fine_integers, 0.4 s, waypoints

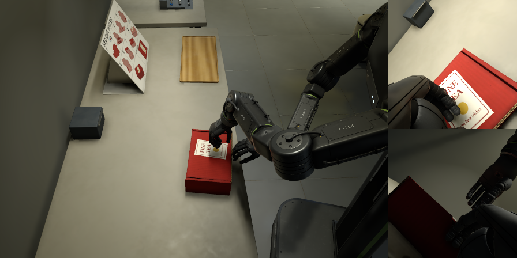R 464 65 41, 64 24 -73, 68 26 68, 25, tips 13 20 105, 18 59 105, 3 58 105, -10 59 102, -23 61 92. L 528 66 131, -31 -1 -95, -95 -2 31, 16, tips 12 -25 104, 17 -53 105, 3 -53 105, -11 -54 102, -23 -56 92. Base. Camera 463 847 991, 15 -68 -72, -97 -22 1
46427,6459,4115,14695,21313,8387,2515,1262,2040,10474,1778,5853,10540,319,5777,10497,-1017,5928,10235,-2295,6102,9187,52770,6626,13139,20727,-20242,-3207,1590,1244,-2487,10419,1745,-5344,10526,343,-5331,10486,-1050,-5444,10237,-2290,-5584,9207,0,0,0

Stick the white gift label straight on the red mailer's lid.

46637,6404,4213,14700,21309,8390,2691,1279,2039,10464,1775,5871,10543,425,6095,10591,-1019,5953,10240,-2297,6133,9189,52762,6613,13153,20728,-20243,-3214,1646,1254,-2456,10424,1798,-5409,10514,345,-5269,10461,-1054,-5445,10162,-2294,-5565,9205,8,2,-3
